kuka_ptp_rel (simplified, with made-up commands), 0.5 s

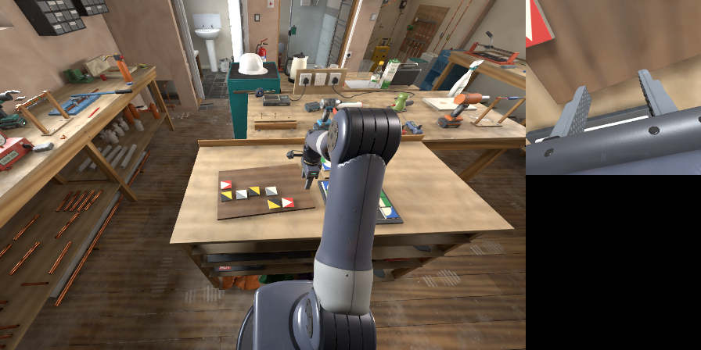R joints 5 43 78 0 59 82, 560 -43 67, 1 0 -100, 100 5 1, 58. Torso joints 508. Base. Camera 22 153 674, 69 -1 -72, -1 -100 0

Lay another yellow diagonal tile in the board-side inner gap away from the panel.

PTP_REL {A1 -13.01, A2 -1.00, A3 1.07, A4 -0.14, A5 -0.03, A6 12.10}
